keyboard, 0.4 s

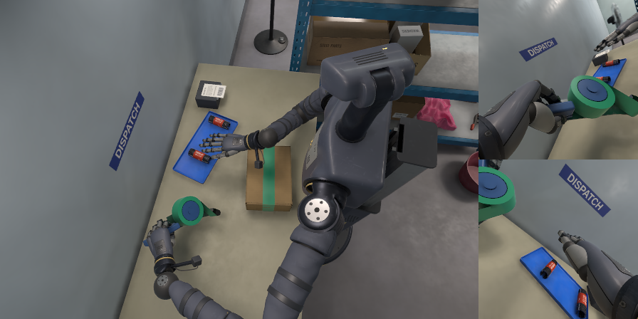R -126 1006 483, -39 92 4, -92 -39 9, 29, tips 55 104 74, 27 141 100, 5 153 102, -18 145 98, -40 123 85. L -311 964 179, -10 87 49, 39 48 -79, 16, tips 15 -30 124, 20 -60 125, 5 -61 125, -12 -55 121, -29 -58 109. Base. Camera 1164, -6 91 42, 100 7 0

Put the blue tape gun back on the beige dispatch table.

L> a6 f44 s28 k3 q2 l16 x15
